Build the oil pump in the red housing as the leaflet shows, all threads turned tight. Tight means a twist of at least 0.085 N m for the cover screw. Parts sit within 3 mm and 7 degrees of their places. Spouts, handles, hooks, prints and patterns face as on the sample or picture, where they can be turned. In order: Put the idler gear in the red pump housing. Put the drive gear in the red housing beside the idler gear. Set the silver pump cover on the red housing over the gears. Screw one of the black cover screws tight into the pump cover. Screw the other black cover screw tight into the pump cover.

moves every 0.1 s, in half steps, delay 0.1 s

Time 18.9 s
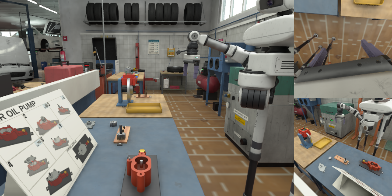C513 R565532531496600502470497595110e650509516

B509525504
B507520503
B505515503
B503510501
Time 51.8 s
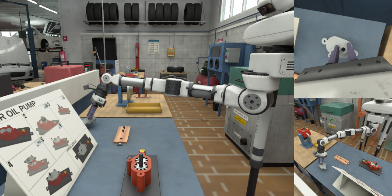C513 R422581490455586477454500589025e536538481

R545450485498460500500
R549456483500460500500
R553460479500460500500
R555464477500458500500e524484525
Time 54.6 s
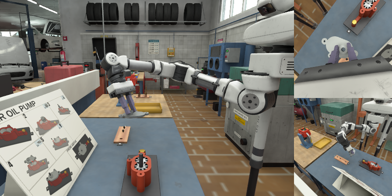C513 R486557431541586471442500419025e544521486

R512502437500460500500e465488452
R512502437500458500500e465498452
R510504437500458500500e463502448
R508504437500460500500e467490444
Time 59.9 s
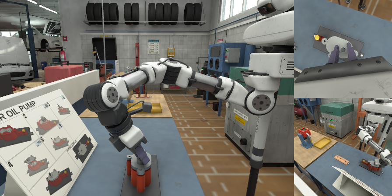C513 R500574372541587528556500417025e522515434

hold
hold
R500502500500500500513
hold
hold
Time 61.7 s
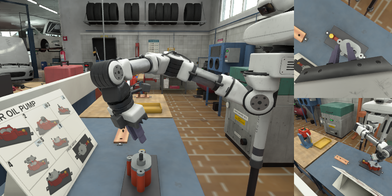C513 R496563384532590530573497432022e525508442

R475510586486462503500e523500577
R473512590486462503500e527506581
R474514592486462503500e529508578
R473514590486462503500e533510576
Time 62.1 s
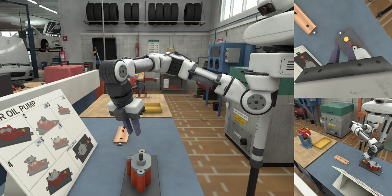C513 R491566402521594528589493455022e529509458

R473512590486464503500e535514574
R473512590486464503500e536518572
R473512590486462503500e540516570
R473512590486462503500
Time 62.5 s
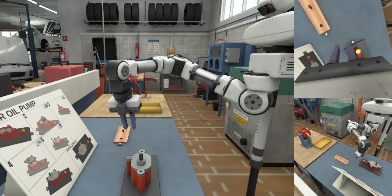C513 R485568420513597523598492481022e537511473

R473512590486462503500
R475514588486462503500
R475514588486462503500e543524553
R475512588486462503500e541522548
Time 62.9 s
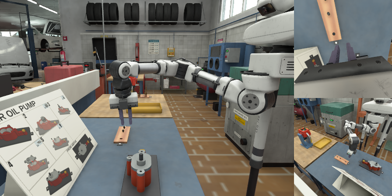C513 R480571438506599515599493508022e545517486

R475512584486462503500e539524542
R479514575486464503500e532528536
R482516565486466505500e528530530
R485518555488468503500e524528525
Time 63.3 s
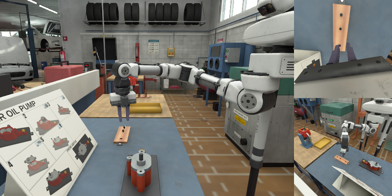C513 R475573455501600506594497534022e552522495

R487532545492476500500e515532517
R488544537496484500500e509528511
R493544522498492500500
R498532508498494500500
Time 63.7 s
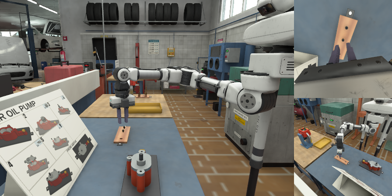C513 R472580464500600501587500549022e556528499

R500518500
R500510500
R500504500
hold
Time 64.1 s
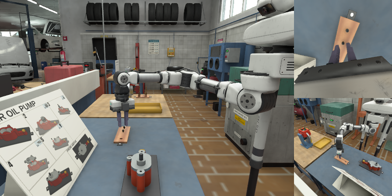C513 R472584464500600500586500550022e556531499

hold
hold
R500500500
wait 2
R500506500500500500496
R500514500
R500522500
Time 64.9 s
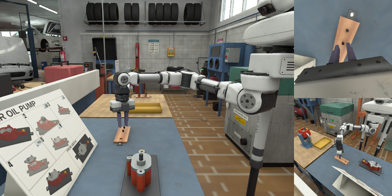C513 R472585464500600500587500550022e556531500

R500524500
R500522500
R500516500
R500510500
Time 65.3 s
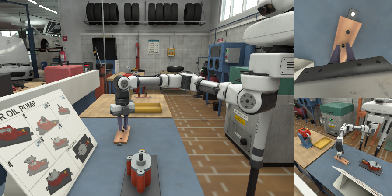C513 R472589464500600500587500550018e556534500

hold
hold
R500500500500500500488
hold
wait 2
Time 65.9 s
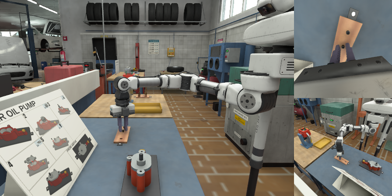C513 R472590464500600500587500550018e556534500

hold
hold
R500500500500500500497
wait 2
R500486500
R500472500500498500500e500480498
R500456500500488500500e498474496
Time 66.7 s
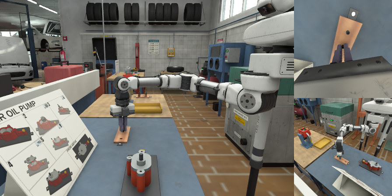C513 R472590464500600500587500550008e556534500

R500444500500478500500e500470496
R500432500500468500500e498470494
R502424498500462500500e498466492
R505428486500460500500e495468490
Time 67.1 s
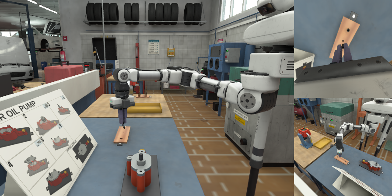C513 R472578464500600500579500562008e556528499

R508438473500460500500e495470490
R512454461500462498500
R515468455500462498500
R517480449500462500500
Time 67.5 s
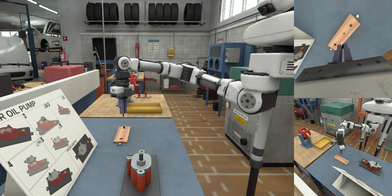C513 R474566459500600500559500581008e555522497

R519486443500460500500
R522490435500460500500e491492491
R524494428498460500500
R525494424498460500500
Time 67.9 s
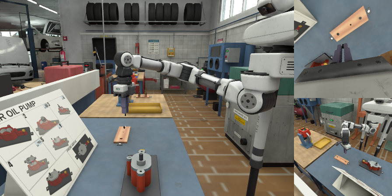C513 R478562448500600500534500594008e553521495

R525496422500460498500
R525496420500460500500e477498479
R525498420500460500500e477494477
R527496422500460500500e474498476
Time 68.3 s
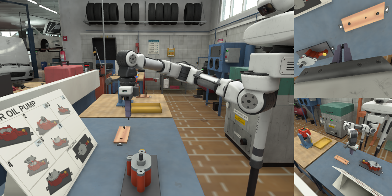C513 R483561432500600500506500600008e549521492

R527496422500460500500e472498472
R525498422498460500500e470498468
R525496422498460500500e470500468
R525498424500460498500e468502464
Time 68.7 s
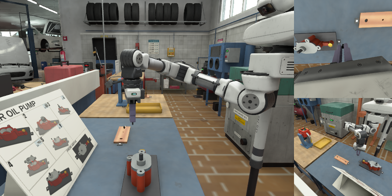C513 R488561416500600500477500597008e543521486

R524498426500460498500e470500464
R522502433500460500500
R520502439498460500500
R519508447498464500500
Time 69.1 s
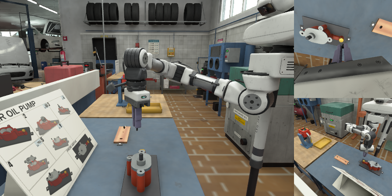C513 R494560401500600500450500587008e537521479

R515514453500470500500
R512532461500478500500e483512477
R510550469500484500500e487520487
R507548484500488500500e492522494
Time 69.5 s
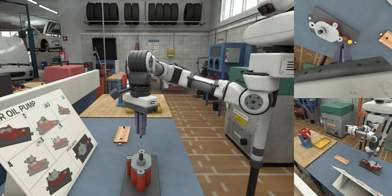C513 R497564391500600500432500574008e532523473

R504534494500492500500e496518500
R500520500
hold
R500504500
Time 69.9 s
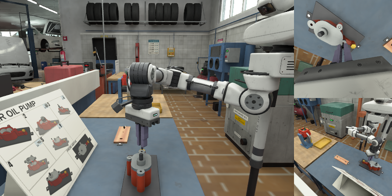C513 R498571389500600500428500569008e531527472

R500502500
hold
hold
hold
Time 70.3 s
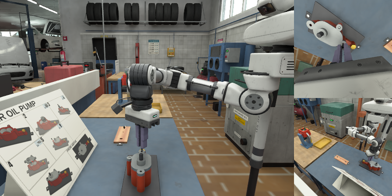C513 R498572389500600500428500570008e531527472

R500500500500498500500
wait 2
R500504500
R500508500498500500500
R500510500
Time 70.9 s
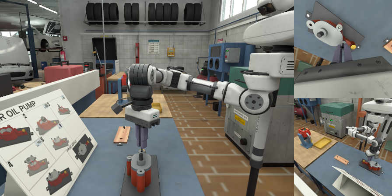C513 R498572389500600500427500569008e531527472

R500508500
R500508500
R500508500
R498510500
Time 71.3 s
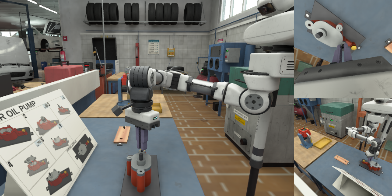C513 R498574389500600499427501569008e531529473

R498508500
hold
R500502500
hold
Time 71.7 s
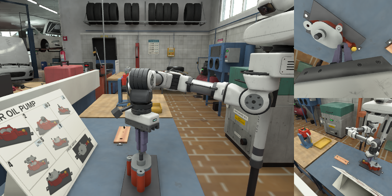C513 R498575389500600499428501569008e531530473

hold
R500502500500546500500e502490500
R500502500500594500500
R500502500500618500500e506478504
R500502500500618500500
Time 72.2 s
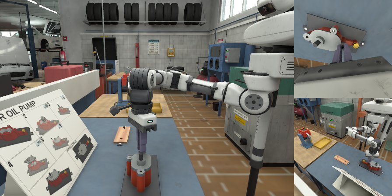C513 R498575389500600499461501592008e532528473

R500502500500618500500e504476498
R500502500500618498500e506472500
R500502500500618498500
R500502500500618498500e506476500
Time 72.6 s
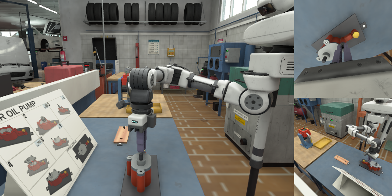C513 R498575389500600499542501591008e533523473

R500502500500618500500
R500502500502618500500e506472496
R500502500500618498500e506470494
R500502500500618498500
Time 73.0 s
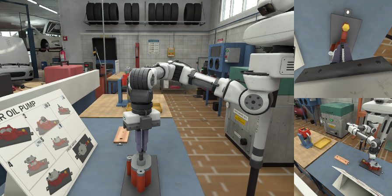C513 R498575389499600500595501530008e534518473

R500502500500618500500e508470494
R500502500500618500500e504486496
R500502500500616498500e500500500
R500502500500618498500
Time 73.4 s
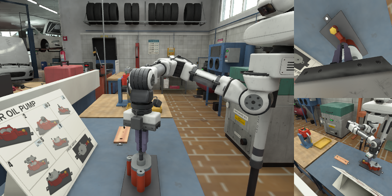C513 R498576389499600499586500450008e535513472

R500502500500618500500e498506500
R498502500500618500500
R498502500500618498500
R498502500500618500500e498504500
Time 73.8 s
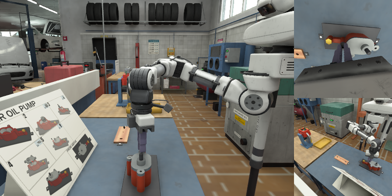C513 R498576389500600500521500402008e535513472

R498502500500618500500
R500502500500618500500
R500502500500618500500e498506502
R500502500500618500500
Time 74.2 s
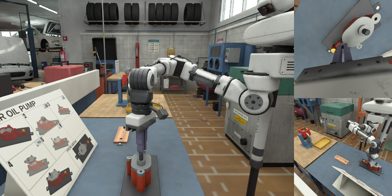C513 R498576389500600500442500419008e535512472

R500502500500618500500
R500502502500610500508e510472495
R500502502500572500500
hold
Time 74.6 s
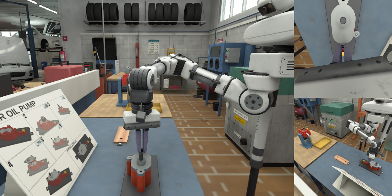C513 R498576389500600499401499483008e536510472

hold
R500500500500500500500
hold
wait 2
R500500500500454500500
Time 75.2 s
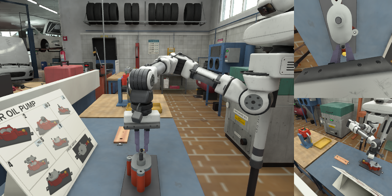C513 R498576389500600500401500489016e536509471

R500500500500410500500e492526506
R500502500500388500500
R500500500500386500500e492528504
R500500500500386500500
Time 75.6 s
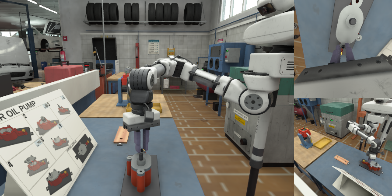C513 R498576389500600500418499443016e535514472

R500498498500386500500e494526504
R500500500500386500500
R500500500500386500500e494524502
R500500500500386500500
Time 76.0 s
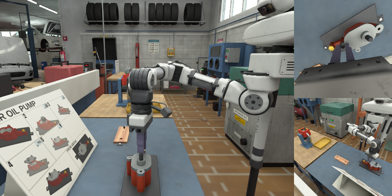C513 R498576389500600499484499401016e533520473

R500500500500386500500e494524500
R500500500500386500500
R500500500500386500500e496518500
R500500498500386502500
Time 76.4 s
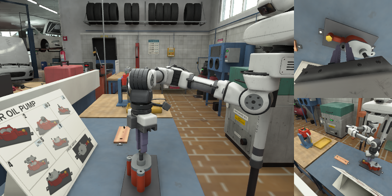C513 R498576389500600499560499420016e532525473

R500500498500386502500e496516498
R500502500500386500500
R500500500500386500500e496516496
R500500500500386500500
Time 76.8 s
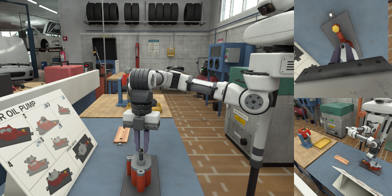C513 R498576389500600499599500488016e531529473

R500498500500386500500e498514500
R500500500500386500500
R500500500500386502500e498510498
R500500500500386502500
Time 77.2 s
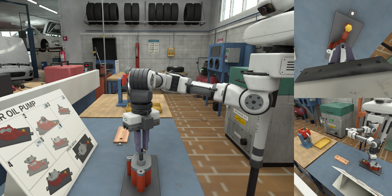C513 R498575389500600499577500564016e531532473

R500500500500386500500e502490502
R500500500500386500500e504480504
R500500500500386500500
R500500500500386500500e500506502
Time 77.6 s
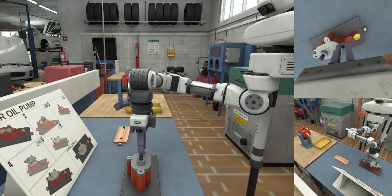C513 R498576389500600500508500600016e531531473

R500502500500394500500
R498498502500430500500
R500498500
hold
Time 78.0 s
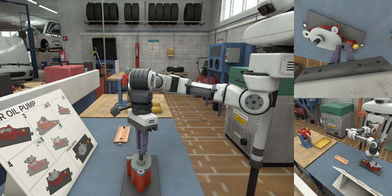C513 R498575389500600500442500582016e530533472

R500502500500500500490
hold
R500500500
hold
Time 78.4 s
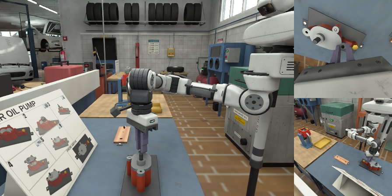C513 R497576389500600500440500580016e530534472

hold
hold
R500500500500500500497
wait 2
R500500500500544500500e502490502
R500500500500590500500
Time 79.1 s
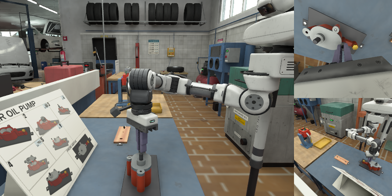C513 R497576389500600500442500581008e530534472

R500500500500612500500e504482504
R500500500500614500500
R500500500500614500500e504480502
R500500500500614500500
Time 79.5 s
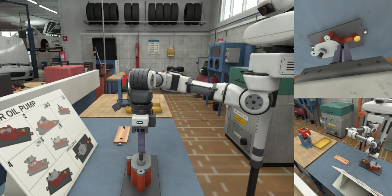C513 R497576389500600499516501599008e531531473

R500500500500614500500e504480502
R500500500500614500500
R500500500500614500500e504478500
R500500500500614498500
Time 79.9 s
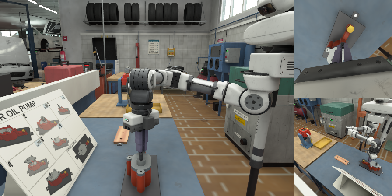C513 R498576389499600499582501557008e532527473

R500500500500614498500e506472500
R500500500500614500500
R500500500500614500500e506472498
R500500500500614500500
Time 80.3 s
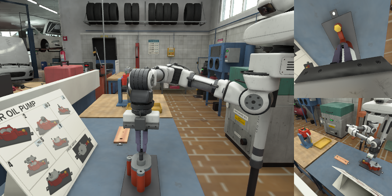C513 R498576389499600499598500480008e533522473

R500500500500614498500e506472496
R500500500500616498500
R500500500500616500500e508470496
R500500500500614500500
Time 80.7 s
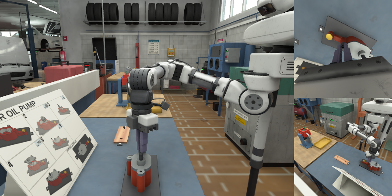C513 R498576389500600499553500415008e534517473

R500500500500614500500
R500498500500614498500e500498498
R500498500500614498500
R500500500500614500500
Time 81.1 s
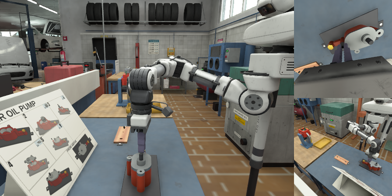C513 R498576389500600499476499403008e535513472

R500500500500614500500e498504500
R500500500500614500500
R500500500500614500500
R500498500500606500508e508470494
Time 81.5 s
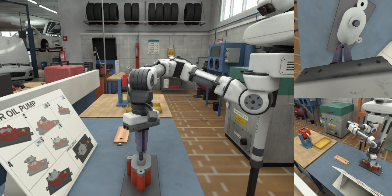C513 R498576389500600499413499450008e535513472

R500498500500570500500
hold
hold
hold
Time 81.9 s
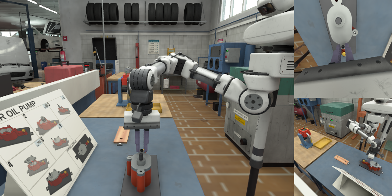C513 R498576389499600499401499489016e536509471

hold
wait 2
R500502500500456500500
R500502500500412500500e492526504
R500500500500388500500
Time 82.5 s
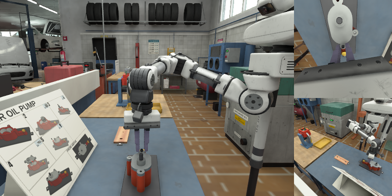C513 R498576389499600499402499479016e536510472

R500498500500386500500e492530504
R500500500500386500500
R500500500500386500500e494526504
R500502500500386500500
